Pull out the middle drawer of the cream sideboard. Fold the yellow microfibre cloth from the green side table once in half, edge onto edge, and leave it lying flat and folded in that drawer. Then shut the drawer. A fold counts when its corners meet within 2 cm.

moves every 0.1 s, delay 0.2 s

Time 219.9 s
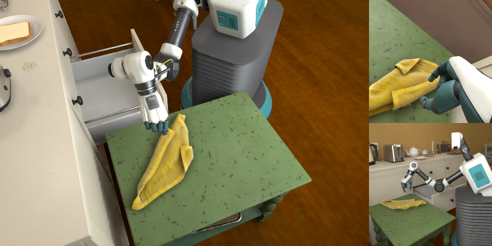C553 R480680382500600505538505408022t515521624i515572625m507544574r490540566l479539560e480681459

R502499500500498500500t500492500i500508500
R502499499500497500500
R504500498499493501500
R506500497499490501500
R508502496498485501500
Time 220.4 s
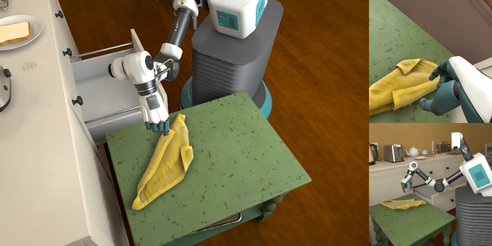C553 R480680382500600505541505409032t515515624i515579625m507544574r490540566l479539560e480681458

R509502495498481501500
R511503493496478500500
R512503492496475500500
R513505492495474500500
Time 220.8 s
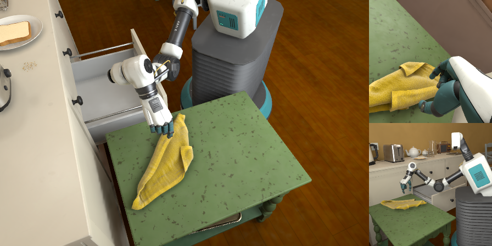C553 R483682380498600503559503420034t515514624i515580625m507544574r490540566l479539560e481678456

R514505492494474500500
R515507491492475498500
R515508491491475498500
R516510490490475497500
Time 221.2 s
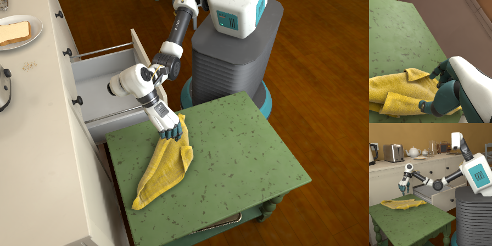C553 R488684376499600495583498444034t515514624i515580625m507544574r490540566l479539560e482675454

R517511490490475497500
R518514489490477496500
R518515489489479496500
R516517490490482496500
